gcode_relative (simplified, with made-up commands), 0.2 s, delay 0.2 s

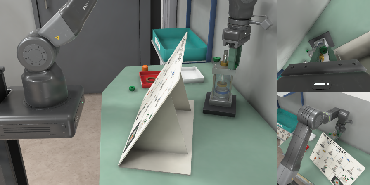R 702 -29 177, 0 0 -100, -63 -78 0, 28. Base. Camera 373 -956 531, 1 90 -44, 100 -2 -2

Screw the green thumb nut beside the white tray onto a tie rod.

G91 G1 X-0.1 Y0.0 Z0.0 A0.0 B-0.4 C1.6 S0.0
